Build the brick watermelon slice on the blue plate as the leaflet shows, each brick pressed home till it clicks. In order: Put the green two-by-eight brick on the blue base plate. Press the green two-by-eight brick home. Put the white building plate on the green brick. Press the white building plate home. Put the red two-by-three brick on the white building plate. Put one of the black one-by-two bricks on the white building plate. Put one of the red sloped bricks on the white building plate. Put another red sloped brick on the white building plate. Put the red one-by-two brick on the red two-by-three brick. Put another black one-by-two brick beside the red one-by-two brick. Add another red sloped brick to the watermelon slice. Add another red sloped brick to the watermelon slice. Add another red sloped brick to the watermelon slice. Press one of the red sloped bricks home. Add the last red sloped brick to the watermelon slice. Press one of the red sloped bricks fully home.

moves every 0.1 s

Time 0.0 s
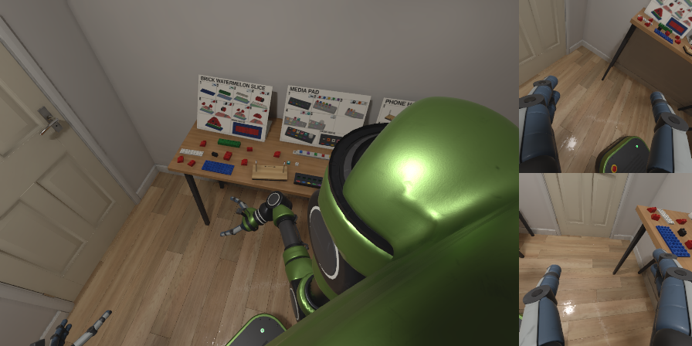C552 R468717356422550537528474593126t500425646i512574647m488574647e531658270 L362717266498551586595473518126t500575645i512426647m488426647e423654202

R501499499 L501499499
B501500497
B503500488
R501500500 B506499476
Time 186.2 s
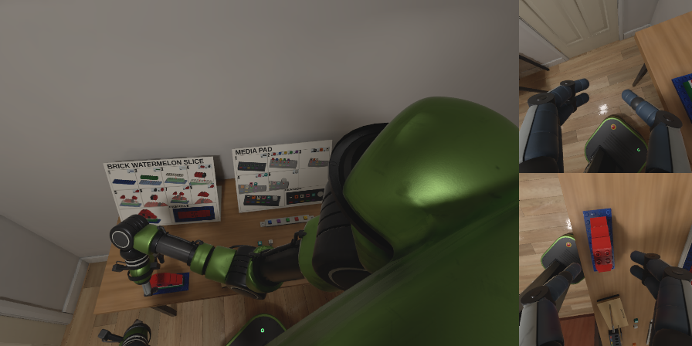C552 R413706298498600509490491599071t500455646i512543647m488544647e494650284 L400708249439579494521523595046t500532645i512469647m488469647e469648159

R522481512509507503500
R534483519513510504500
R543488525515512505500
R549495529517513505500
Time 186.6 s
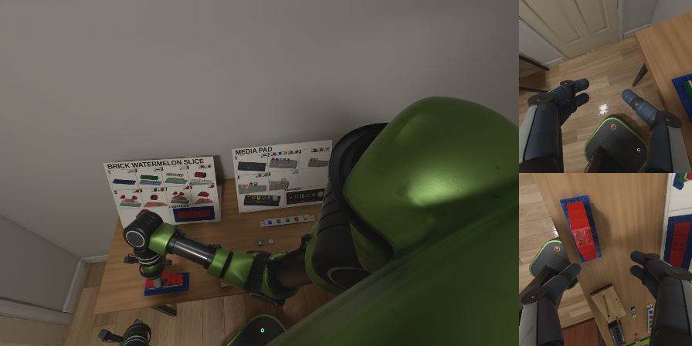C552 R423701305495597523501477597071t500455646i512543647m488544647e505654281 L400708249439579494521523595046t500532645i512469647m488469647e469648159

R552500531518513505500
R553504532518514505500
R554507532518514505500
R553509531518514506500
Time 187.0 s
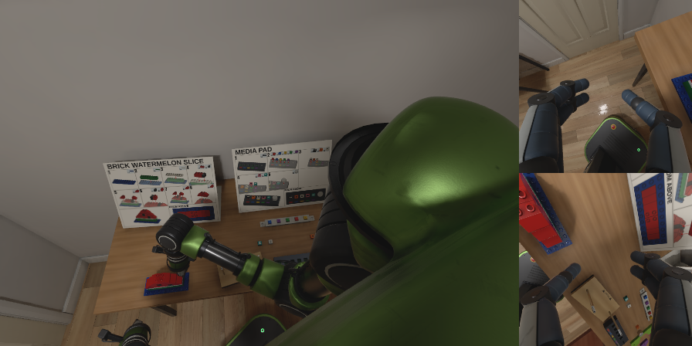C552 R440703316495590543518459589071t500455646i512543647m488544647e523658276 L400708249439579494521523595046t500532645i512469647m488469647e469648159

R551511530518513506500
R546511527518512505500
R537510522515511504500
R525508515512508503500
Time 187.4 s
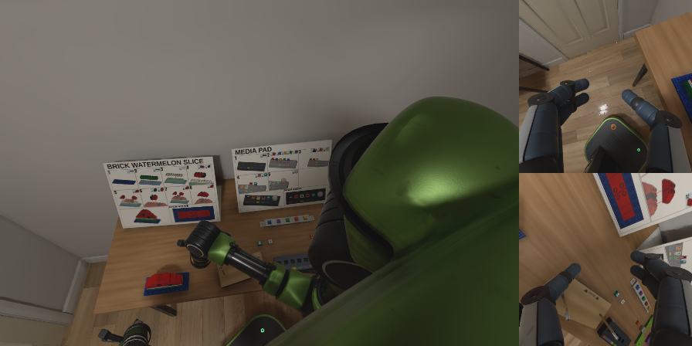C552 R455706325497581559533445577071t500455646i512543647m488544647e538658269 L400707249439579494521523595046t500532645i512469647m488469647e468648159

R514505508508505502500
hold
hold
hold
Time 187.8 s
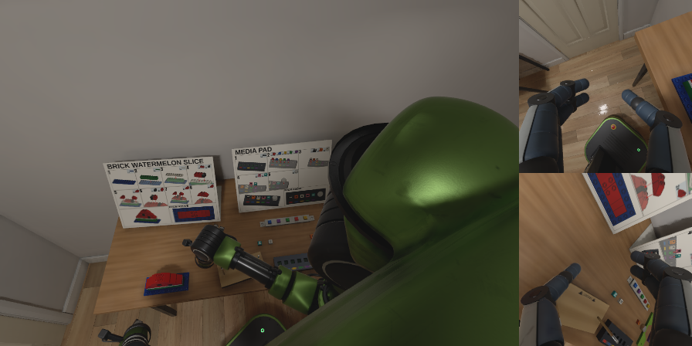C552 R457707327498577564535441573071t500455646i512543647m488544647e542658267 L400708249439579494521523595046t500532645i512469647m488469647e469648159

hold
hold
hold
hold
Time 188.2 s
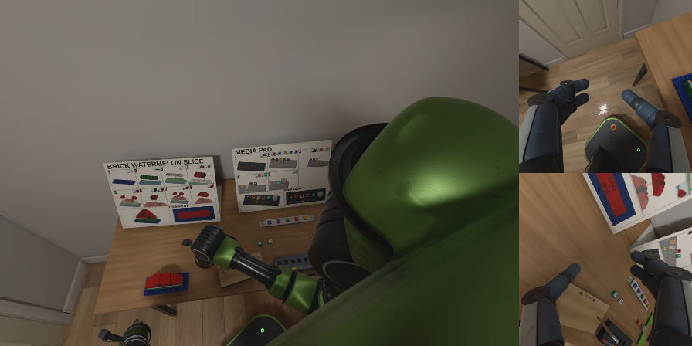C552 R457707327498577564535441573071t500455646i512543647m488544647e542658267 L400708249439579494521523595046t500532645i512469647m488469647e468648159

hold
hold
hold
hold
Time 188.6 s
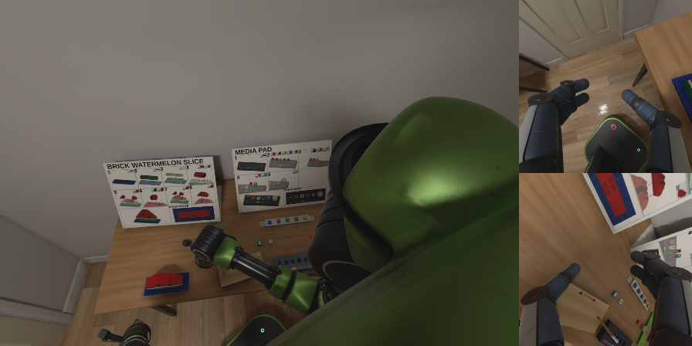C552 R457707327498577564535441573071t500455646i512543647m488544647e542658267 L400708249439579494521523595046t500532645i512469647m488469647e468648159

done
